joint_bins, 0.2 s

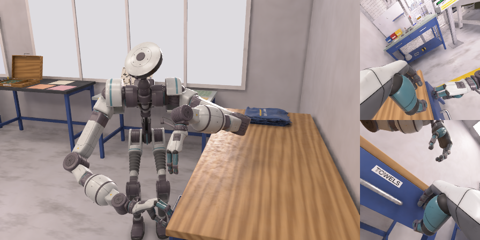R joints 72 28 -60 82 -17 17 63, 814 101 692, 42 71 -57, 30 49 82, 43, tips 21 26 153, 29 89 154, 6 90 154. L joints 105 47 -61 112 57 -83 45, 769 137 948, 0 0 -100, -97 24 0, 43, tips 21 -26 153, 30 -89 154, 6 -89 155. Torso joints 323. Base. Camera 2015 41 1587, -95 9 -31, 10 99 0

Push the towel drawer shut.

128 127 128 127 128 128 128 95 128 128 128 128 128 128 128 128 128 128 128 128 128 128 128 128 91 128 128 128 128 128 128 128 128 128 128 128 128 128
